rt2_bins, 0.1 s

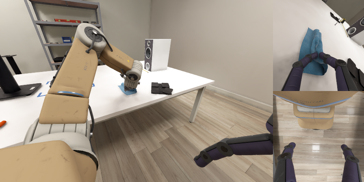R 316 44 187, -17 0 -99, 0 100 0, 126, tips 0 -74 146, 0 74 147. L 441 703 48, 28 80 -53, 83 7 55, 1, tips 0 9 146, 0 -9 147. Camera 178 84 361, 41 79 -46, 89 -46 0

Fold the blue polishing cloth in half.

0 128 128 128 128 128 128 0 128 128 128 128 128 128 128 129 128 131 135 115 255 128 128 128 128 128 128
